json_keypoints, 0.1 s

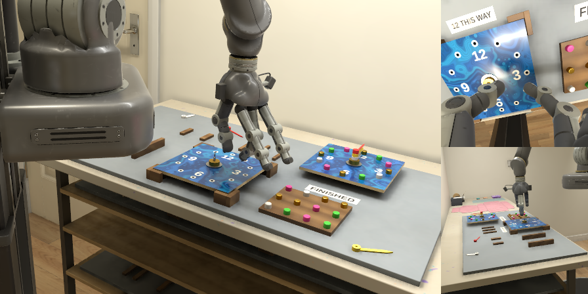R 388 218 98, 0 0 -100, 41 -91 -1, 30, tips 0 -28 176, 30 125 157, 0 26 178, -30 125 156. Base. Camera 70 -727 487, 27 89 -36, 96 -26 6
{"arm": {"points": [388.4, 217.4, 218.0, 377.5, 241.0, 98.1, 398.3, 195.0, 97.8], "thumb": [0.0, -28.2, 175.7], "index": [30.3, 124.5, 156.8], "middle": [0.0, 25.5, 178.3], "ring": [-30.3, 125.4, 156.3]}, "base": [0.0, 0.0, 0.000]}

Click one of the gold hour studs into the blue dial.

{"arm": {"points": [398.7, 207.6, 222.8, 379.4, 224.8, 103.0, 416.6, 191.1, 102.7], "thumb": [0.0, -27.8, 175.6], "index": [30.3, 124.6, 156.7], "middle": [0.0, 25.7, 177.5], "ring": [-30.3, 125.1, 156.6]}, "base": [-0.2, 0.0, 0.000]}
